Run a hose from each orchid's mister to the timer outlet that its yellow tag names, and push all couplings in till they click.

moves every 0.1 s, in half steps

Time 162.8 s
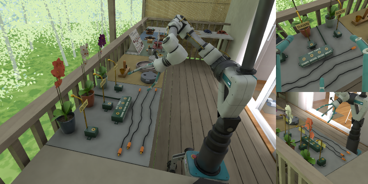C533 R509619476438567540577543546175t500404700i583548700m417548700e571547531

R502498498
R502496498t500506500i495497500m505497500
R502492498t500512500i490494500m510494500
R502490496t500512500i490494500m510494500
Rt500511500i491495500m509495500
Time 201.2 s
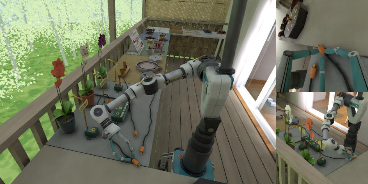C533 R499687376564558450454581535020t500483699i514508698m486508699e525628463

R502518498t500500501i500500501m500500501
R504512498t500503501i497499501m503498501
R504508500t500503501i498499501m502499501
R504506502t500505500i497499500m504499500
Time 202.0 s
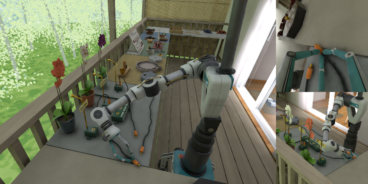C533 R498689376564558450454581535009t500486700i509504699m491504699e526629461

R504502500t500502499i495499500m505499500
R504498500i495498500m506498500
R504494500i494498500
R504486498i493498499m507497499
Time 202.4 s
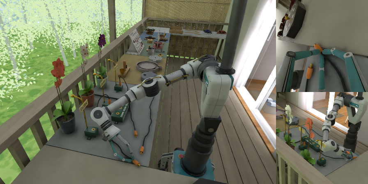C533 R498689376564558450454581535007t500487700i508503701m492503701e526629461

R504476500t500501500i492497499m509497499
R504468500i491497498m506499498
R504458500t500506498i487495494m513495494
R504452500t500513495i479491490m521490490
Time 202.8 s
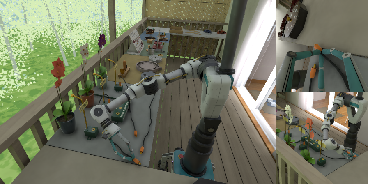C533 R499685376564558450454581536004t500489699i507501702m492501702e524627464

R502446500t500515495i476489489m525489489
R504446500t500508497i482493492m519493492
R504460500t500504499i485495494m515495494
hold
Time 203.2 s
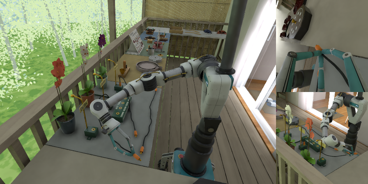C533 R499676376564559450453581536002t500493698i507501701m492501701e522623468

R502494500
hold
hold
hold
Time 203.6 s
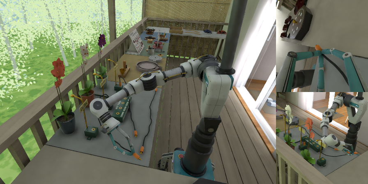C533 R498676376564558450454581536002t500493698i507501701m492501701e522623468

hold
hold
hold
hold
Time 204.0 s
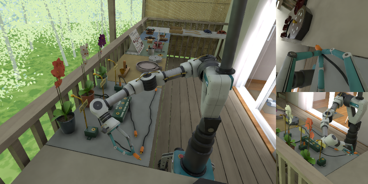C533 R498676376564558450454581536002t500493698i507501701m492501701e522623468

R501488506502500504500
R500476516507500507500
R493454533514500517500
R491436547519500524500
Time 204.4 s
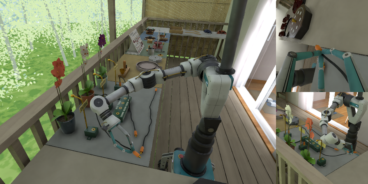C533 R498673379562563453451578538002t500493698i507501701m492501701e521619472

R486416560523502530500
R485406568528502533500e486386574
R484404574530502535500
R482410576530502537500
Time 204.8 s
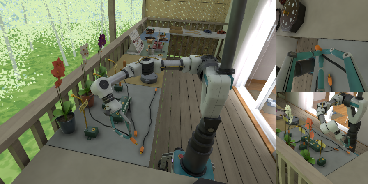C533 R494659391547580463437560550002t500493698i507501701m492501701e518601486

R481424582532502537500
R479440589532500539500
R478462597534500539500
R475480603534502541500
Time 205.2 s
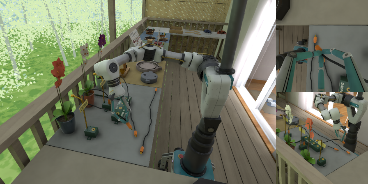C533 R488649408526594480427533559002t500493698i507501701m492501701e520582497

R473492607534502541500
R471496610535502543500e529426549
R473500609537502542500
R475502605537502542500
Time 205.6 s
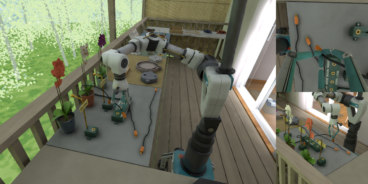C533 R482649426504600497423505564002t500493698i507501701m492501701e525569506

R474512601534502541500
R474520597532502539500
R477532587530502535500
R483538572527500531500
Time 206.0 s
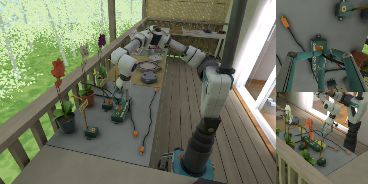C533 R475652448477595519428470562002t500493698i507501701m492501701e530561512

R489544551521500524500
R493542533514500515500
R496534515507500507500
R498524504
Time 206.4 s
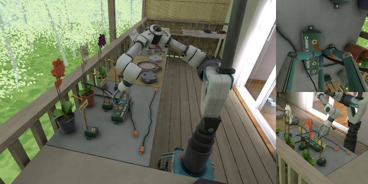C533 R473658456467590528432457559002t500493698i507501701m492501701e530561512

hold
hold
hold
hold
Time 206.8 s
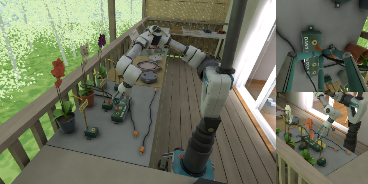C533 R472661456467590529432456558002t500493698i507501701m492501701e529562511

hold
hold
R502498496
hold
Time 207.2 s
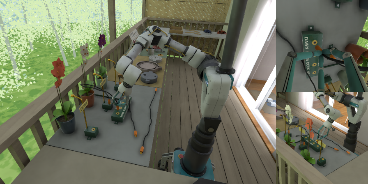C533 R472661456467590529432456558002t500493698i507501701m492501701e529562511

hold
hold
R501510494
R501522488e493508489
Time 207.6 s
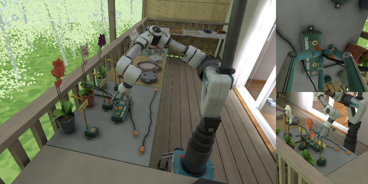C533 R472661456467590529432456558002t500493698i507501701m492501701e529562511

R501526488
R501518492
R502512498
R500510504
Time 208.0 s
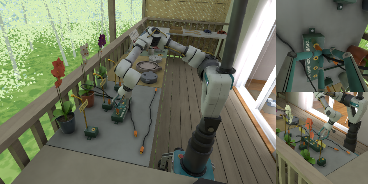C533 R472665455467590529432456558002t500493698i507501701m492501701e528564509

R498508504
R498508504
R498508504495500494500
R500508504491500489500
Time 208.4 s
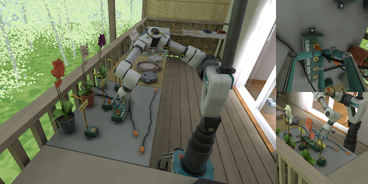C533 R472667456467590529432456558002t500493698i507501701m492501701e528565510

R498508504484502484500
R498512504482500480500
R498514502484500482500
R498514502486500483500
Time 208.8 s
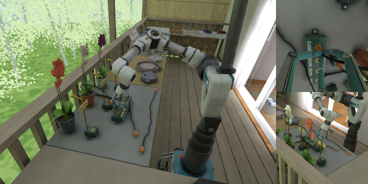C533 R472669456477595520428470562002t500493698i507502701m493502701e528569516

hold
R502510498
hold
hold
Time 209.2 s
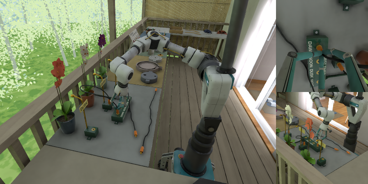C533 R472669456481597516427475563002t500494698i507502701m493502701e529571518

R506514497
R508520495
R508524495
R506526497
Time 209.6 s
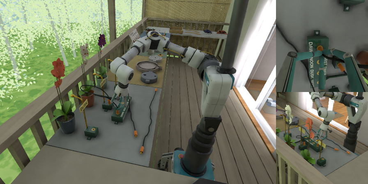C533 R473669456481597516427475564002t500494697i507502701m493503701e528571517

R504530500
R504528498
R506532497
R504534498
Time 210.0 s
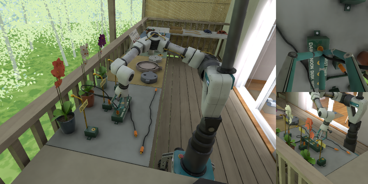C533 R473671456480597516427474564002t500495697i507504700m492504700e528572517

R504534498
hold
R504522498
R504512498
